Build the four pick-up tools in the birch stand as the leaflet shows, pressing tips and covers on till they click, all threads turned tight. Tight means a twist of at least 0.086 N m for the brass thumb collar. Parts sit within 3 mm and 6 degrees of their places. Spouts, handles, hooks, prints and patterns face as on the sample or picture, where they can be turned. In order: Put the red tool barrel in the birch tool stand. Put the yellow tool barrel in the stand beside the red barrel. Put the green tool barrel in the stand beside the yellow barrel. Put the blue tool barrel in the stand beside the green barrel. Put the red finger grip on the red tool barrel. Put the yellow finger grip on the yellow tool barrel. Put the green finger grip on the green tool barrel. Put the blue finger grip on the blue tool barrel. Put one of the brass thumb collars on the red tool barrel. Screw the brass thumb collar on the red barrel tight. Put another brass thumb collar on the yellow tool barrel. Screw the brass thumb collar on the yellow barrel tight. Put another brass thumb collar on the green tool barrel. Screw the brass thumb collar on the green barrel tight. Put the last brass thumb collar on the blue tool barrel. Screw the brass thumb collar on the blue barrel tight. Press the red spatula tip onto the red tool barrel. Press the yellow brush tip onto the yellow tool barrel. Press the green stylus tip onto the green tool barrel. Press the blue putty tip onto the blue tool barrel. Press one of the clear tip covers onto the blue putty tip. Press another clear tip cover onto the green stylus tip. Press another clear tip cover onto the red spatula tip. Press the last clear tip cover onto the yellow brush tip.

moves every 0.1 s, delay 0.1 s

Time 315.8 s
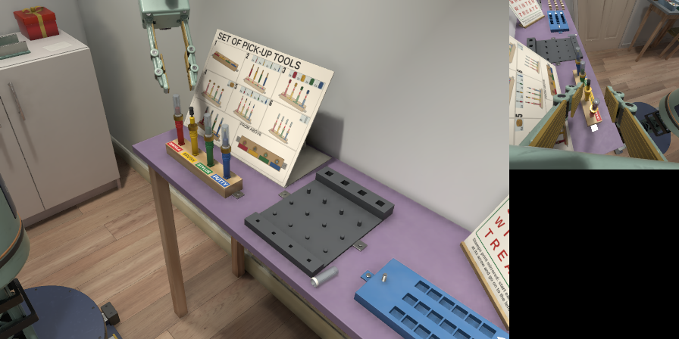C536 R454604484521571433405499469059e400440500

R534504454509496503500
R534505454509496503500
R534506454509496503500
R534506454509496503500
R534505454508496503500
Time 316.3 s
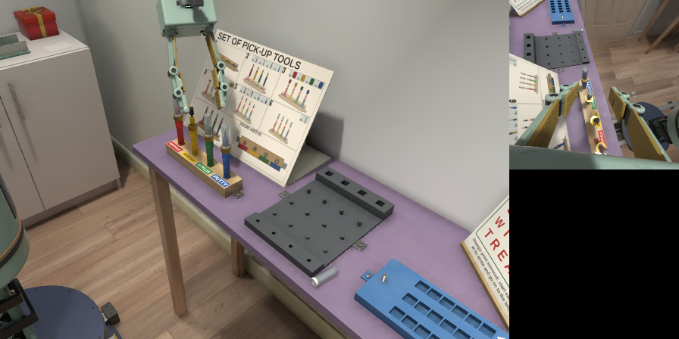C536 R472607460518582446407496464072e410433475

R535506455508496503500
R535507454508496503500
R534507454509496503500
R535507455509497502500
R535508455508497502500
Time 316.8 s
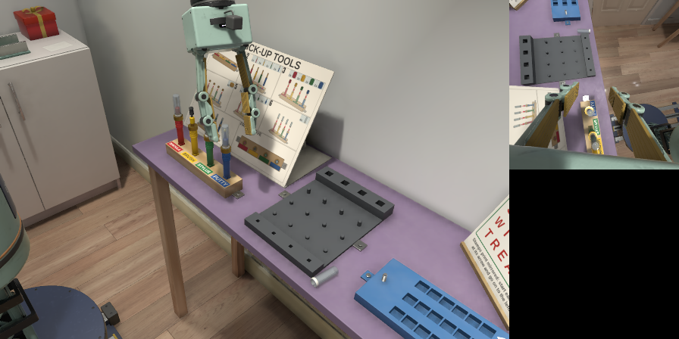C536 R489610437513591461410495457072e420432451

R535508454508496502500
R535509454508496503500
R535510454508497503500
R535513456508497502500
R533513456508497502500
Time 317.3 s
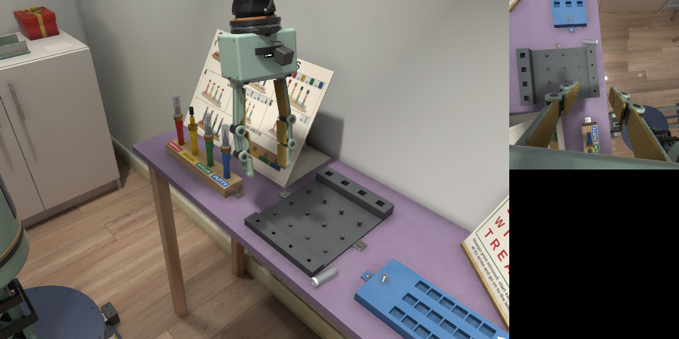C536 R505614415509596475412496452072e431437428

R530514459507497502500
R528516463506497501500
R524517469505497501500
R521517472505498501500
R520519475505498501500
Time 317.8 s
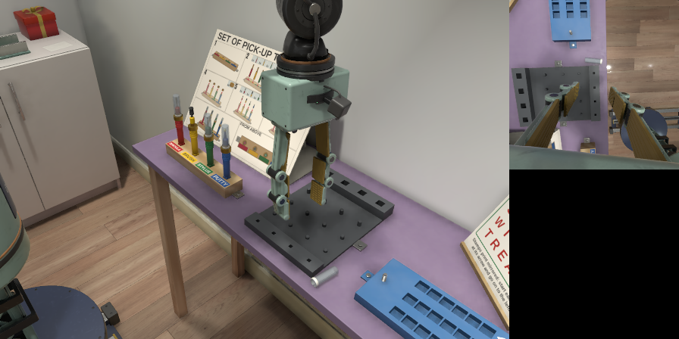C536 R522622393503599490415497447072e443448410

R518521475504498500500
R517524477503499500500
R515527481503499500500
R512531485503499500500
R508532489502499500500
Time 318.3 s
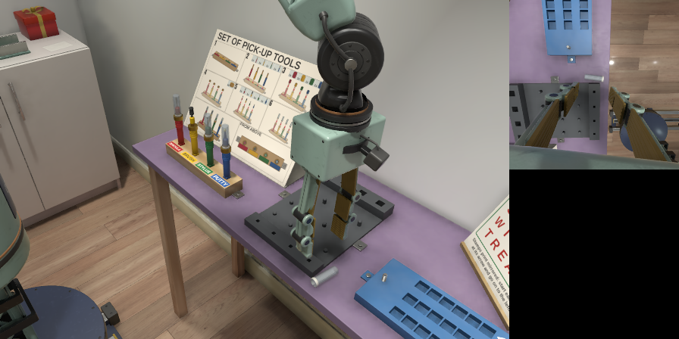C536 R532633381500600498417499445072e454461397

R504525494
R502517498
R500508500
hold
hold
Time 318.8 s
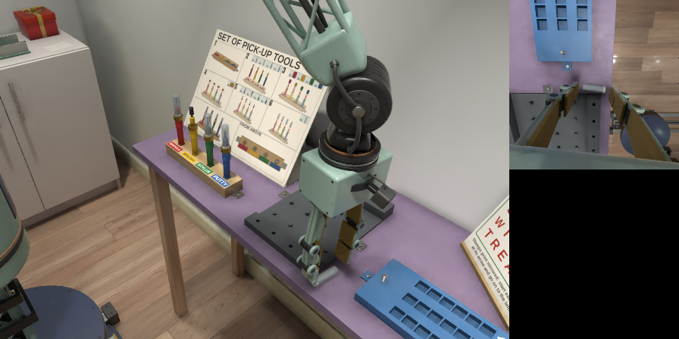C536 R534644377499600500417499444072e460470394

R500499501
hold
hold
R500505500
R500511500
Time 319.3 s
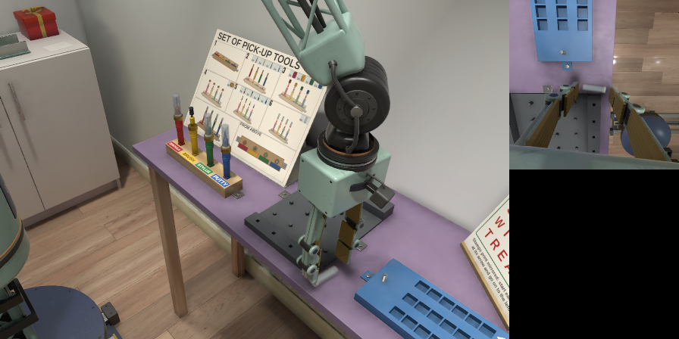C536 R534645378500600500417500444072e460470394

R500515500500500499500
R500515500
R499512500
R500509500
R500504500
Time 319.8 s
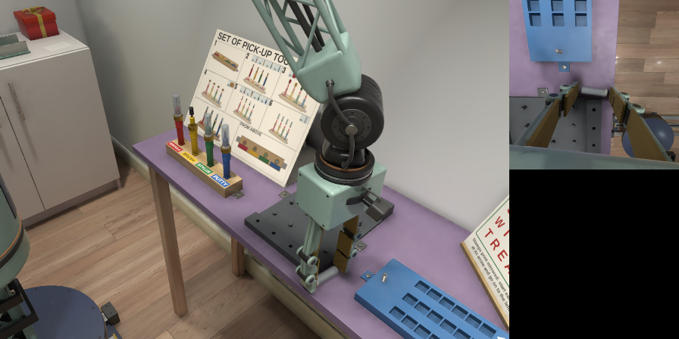C536 R534651378500600500417500444072e462474393

hold
hold
R500500500501500500460
R500500500501500500460
R500500500500500500460
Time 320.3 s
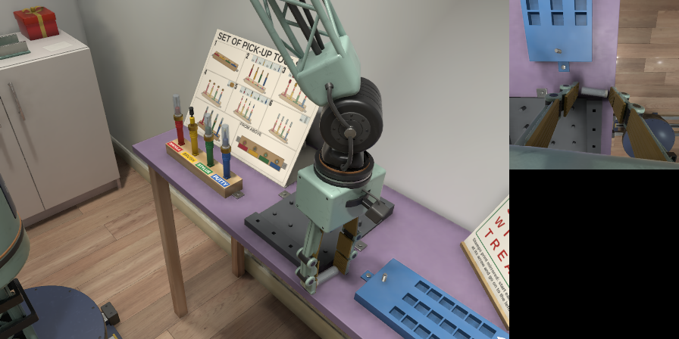C536 R534652378500600501417501444072e463474393

R500499500500500500460
R500500500500500500460
R500500500500500500490
R500500501500500500490
R500500500500500500490
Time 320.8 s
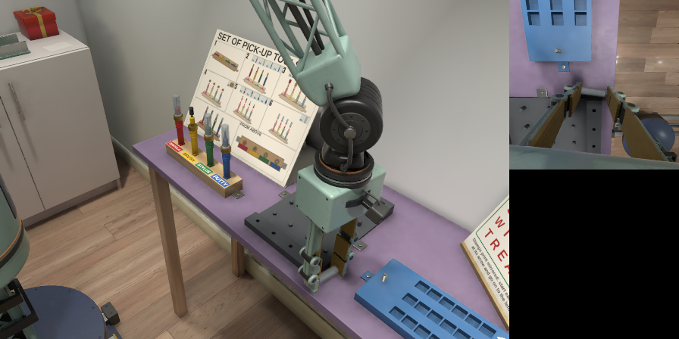C536 R534652378501600501417501444057e463474393

hold
hold
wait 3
R500494500
R501488500500498500500
R504485499500492500500
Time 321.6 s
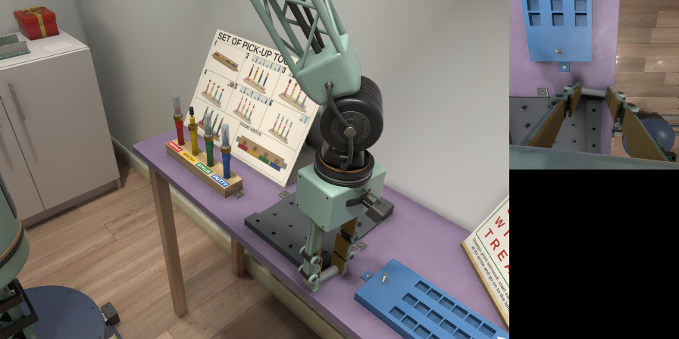C536 R534651378501600501417501444057e462474393

R507489498500486500500
R508494498500483500500
R508497498500482500500
R509498498500481500500
R509498497500482500500
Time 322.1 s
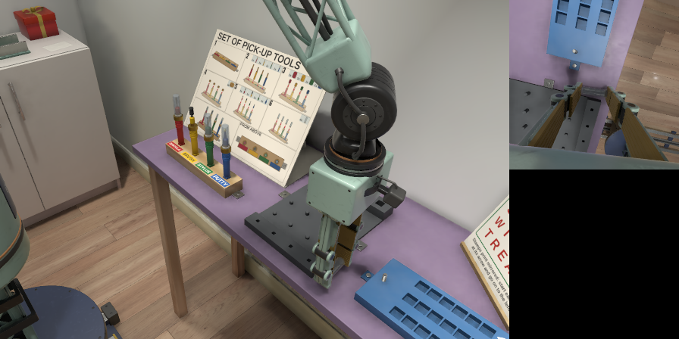C536 R538646377500600501436501424057e461472393

R508500498500483500500
R507504498500485499500
R505508499500491499500
R502510499500496499500
R500510500
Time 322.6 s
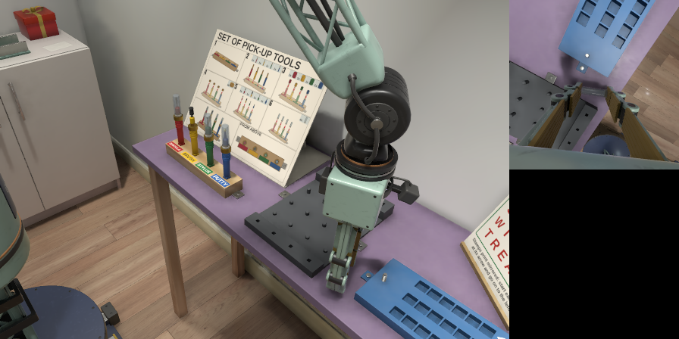C536 R541647376500600501456501410057e463476392

R499508500
R500507500
R500506500500500500513
R500504500
hold
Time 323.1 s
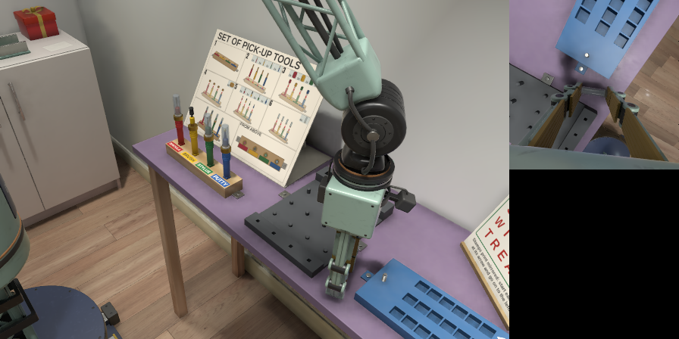C536 R541652376500600501457501410059e465478392

hold
hold
hold
hold
hold
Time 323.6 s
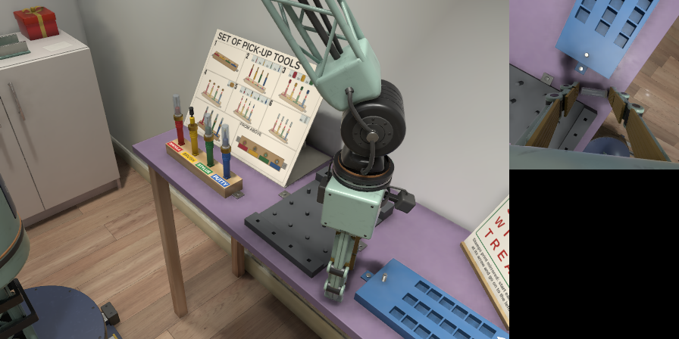C536 R541652376501600501457501410070e465478392

R500492500
R500484500500501500500
R500479501498504499500
R501482501495508499461
R501488502493513498500
R502494502491516498500
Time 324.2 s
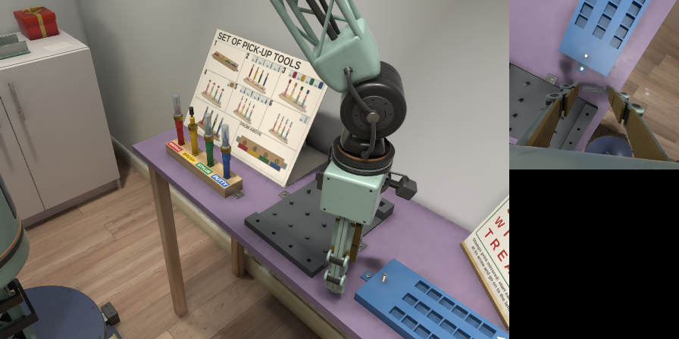C536 R541645376502600498452499412070e462473394

R501499502490517497500
R502500503489517497500
R501498503489518497500
R502499503489518497500
R502499502489517497500
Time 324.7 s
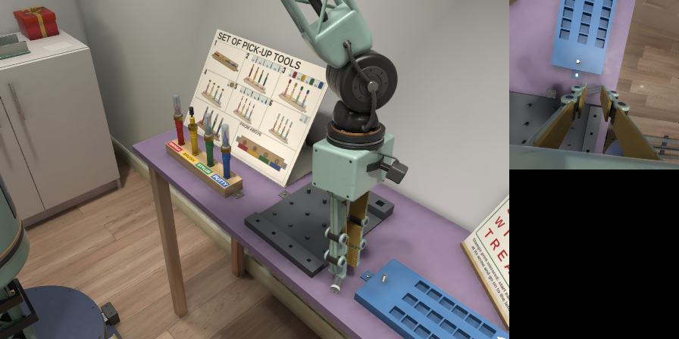C536 R542643377504598481427490432031e462471404

R501499502489517497500
R501499502490517497500
R501499503490517497500
R502499503489518497500
R502499503489518497500
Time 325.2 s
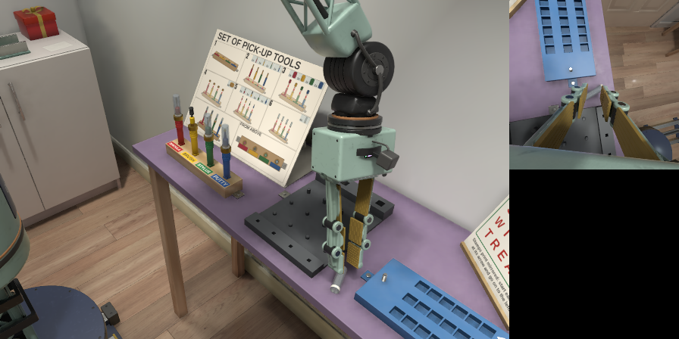C536 R542642378501594466411486457031e465474413

R501499503489517497500
R501499502489517497500
R501499503489517497500
R501499502489517497500
R501500503490517497500
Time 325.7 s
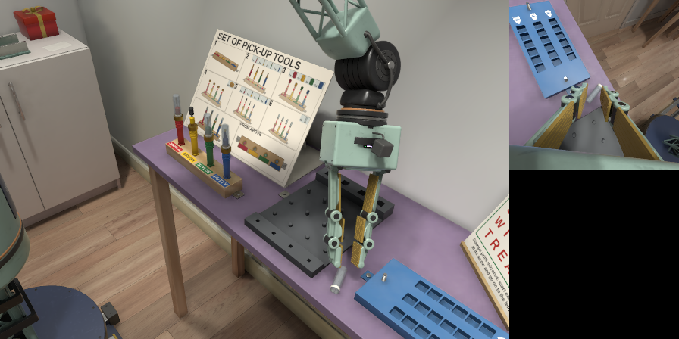C536 R543641379492586449401486494031e470482422

R501500503490517497500
R500500502489518498500
R501500503489518498500
R501501503490517497500
R500503502490515497500
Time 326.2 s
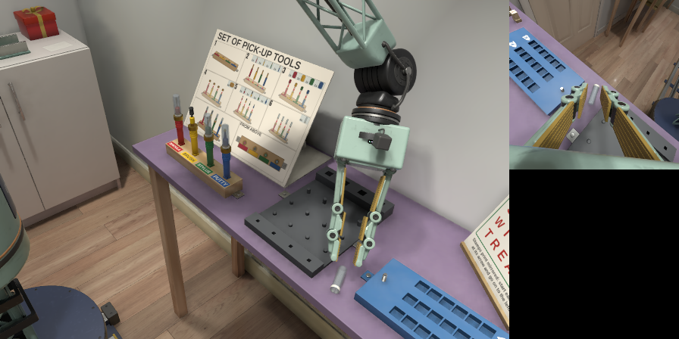C536 R544641381478577440404493527031e477495428

R500506501493511498500
R500510501496506500500
R500506500498502500500
R500503500
hold
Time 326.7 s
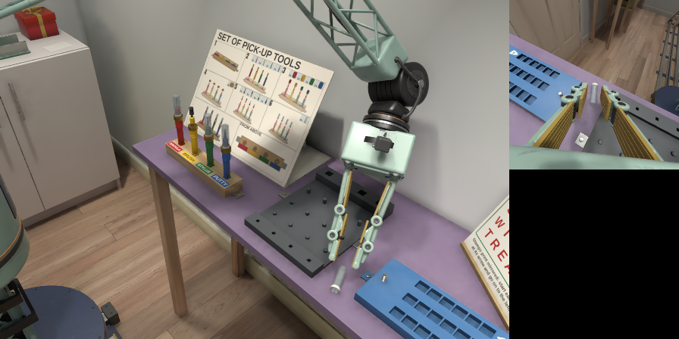C536 R544644382469571437410500544031e482505430

R499500500500500500500
R500501500
R500505500
R500510500500501500500
R499514500
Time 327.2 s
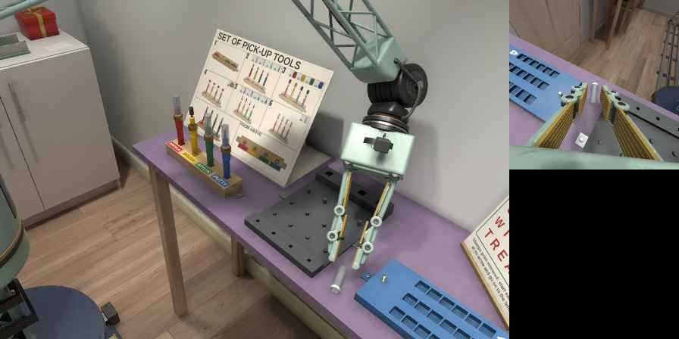C536 R544644382469571437410500544031e482506430

R499514500
R500512500
R501509500500500500500
R500505500
hold
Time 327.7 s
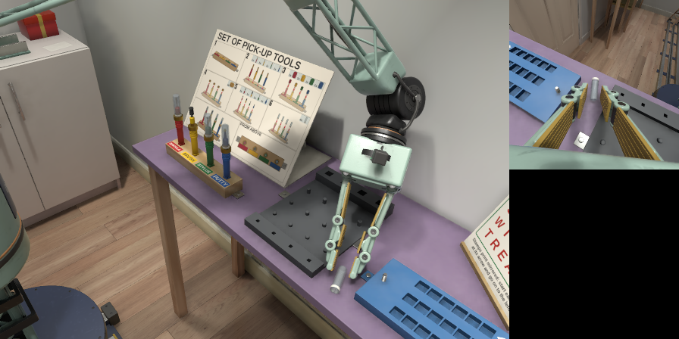C536 R544651382468571437411500545031e484511430

R500500500500500500469
hold
hold
hold
hold
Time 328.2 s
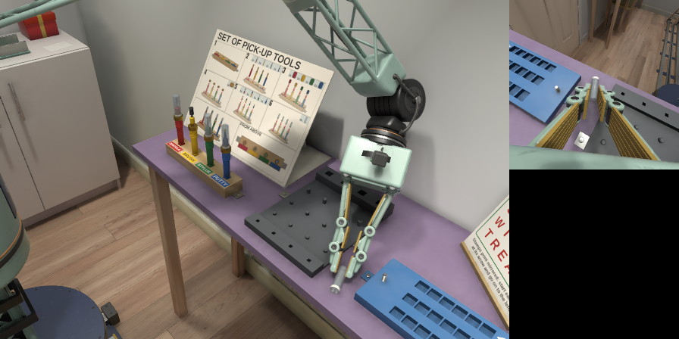C536 R544651382468570437411500545017e484512430

hold
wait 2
R499492502501499500500
R496483504503498500500
R489472512508496500500
R482468520513494501500
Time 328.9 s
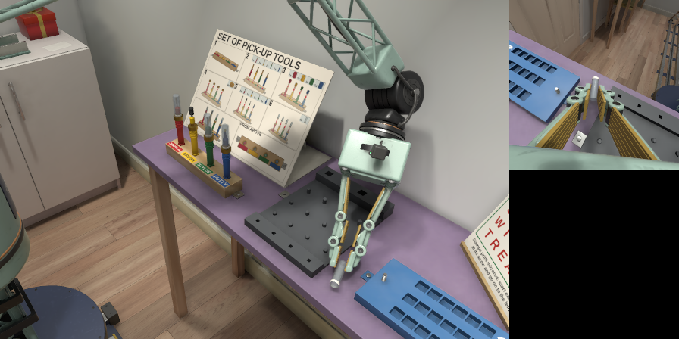C536 R542647383470572438409499543016e482508431

R477465526516493503500
R476466528518492503500
R475467528519492504500
R474467529519492504500
R474469529519492504500
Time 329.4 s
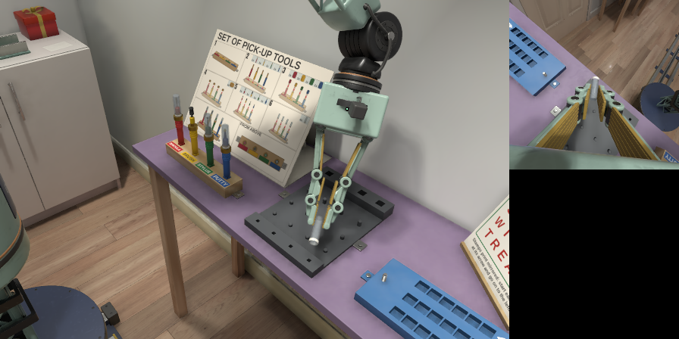C536 R532631395476584452404488527016e467478430

R474470529519492504500
R474471529520492504500
R474471529520492505500
R473472530519491505500
R473474530519491504500
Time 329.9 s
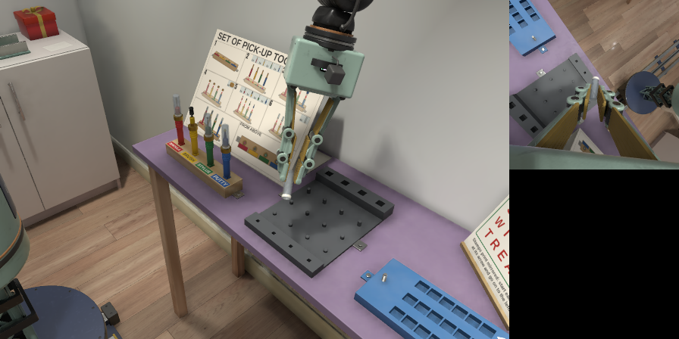C536 R517614411478595479402478503016e450455426

R472475531519491504500
R472476531520491504500
R472478532520491505500
R471479532519491505500
R471481533519491505500
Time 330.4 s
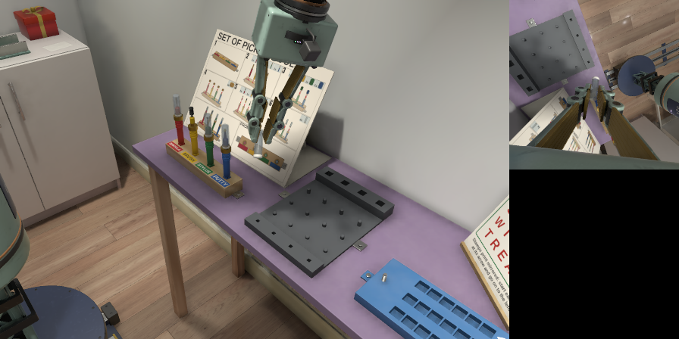C536 R502602428475597504405477478016e437442423

R470483533520491504500
R470486534520491504500
R469488535520491504500
R468491536519491504500
R468494536519490504500
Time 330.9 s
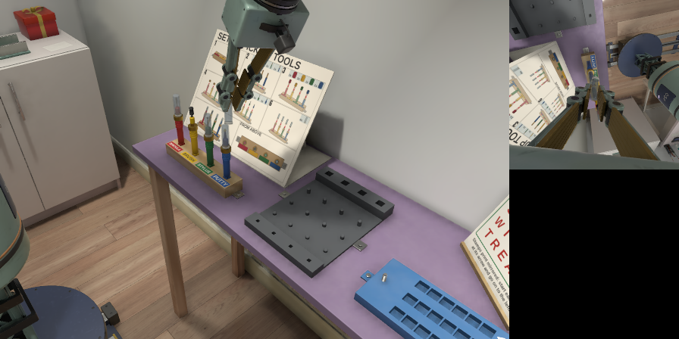C536 R487594445469590529412483456016e429435421

R467497537519490504500
R469500535518491504500
R473502531516493504500
R477505526514494504500
R481508521512494503500
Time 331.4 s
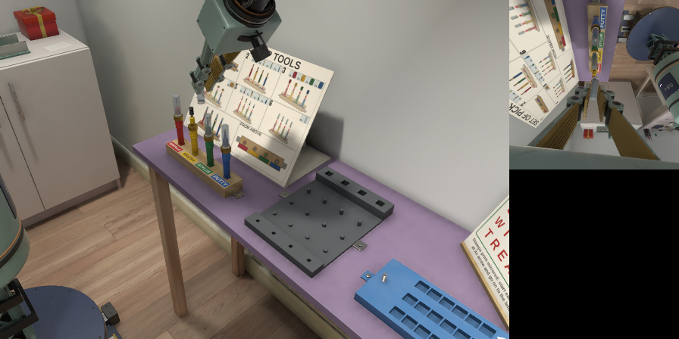C536 R472593461460580545420493441016e430436422

R484512518510495502500
R489513512507497502500
R494512506504499501500
R498507501
hold
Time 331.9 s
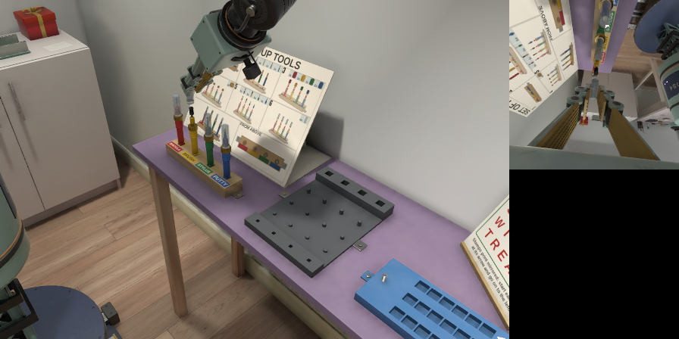C536 R465599469453571553425500434016e437442423

hold
R500500501
hold
hold
R500504500500500499500
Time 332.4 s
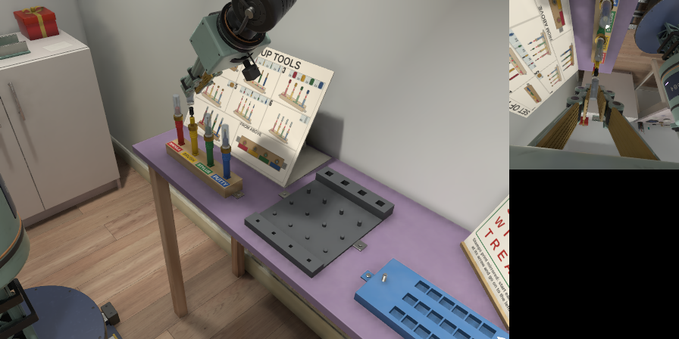C536 R465600469454571553424500435016e437442423

R499509501499500498500
R499515501
R500519501
R501522500
R501523500
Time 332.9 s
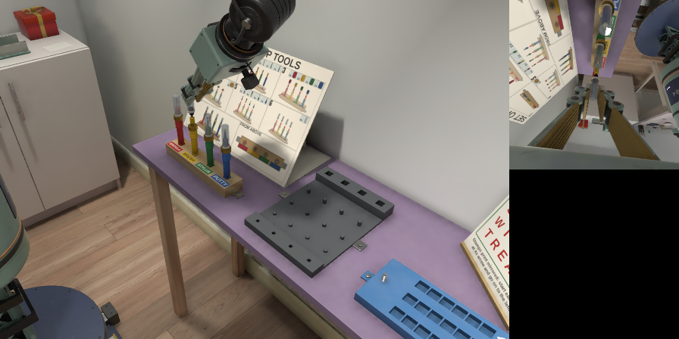C536 R465606470455572553424501434016e440444424

R500519499
R500513500
R499509500
R500508501
R499507501
